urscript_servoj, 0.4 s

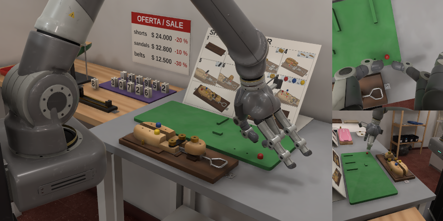R joints -9 26 -28 118 25 32 39, 586 -123 61, 26 -2 -96, 0 -100 2, 17, tips 0 -21 158, 30 123 158, 0 19 161, -30 125 157. Torso joints 745. Camera -159 -745 547, 53 75 -39, 82 -57 1
servoj([-0.1584, 0.4550, -0.4815, 2.0508, 0.4302, 0.5571, 0.6834])
rq_move(226)
set_thumb([0.000, -0.021, 0.158])
set_index([0.030, 0.123, 0.158])
set_middle([0.000, 0.019, 0.161])
set_ring([-0.030, 0.125, 0.157])
set_torso([0.745])

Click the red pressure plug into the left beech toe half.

servoj([-0.0967, 0.5279, -0.4114, 2.0401, 0.5212, 0.4845, 0.6356])
set_thumb([0.000, -0.022, 0.158])
set_index([0.030, 0.125, 0.157])
set_middle([0.000, 0.018, 0.160])
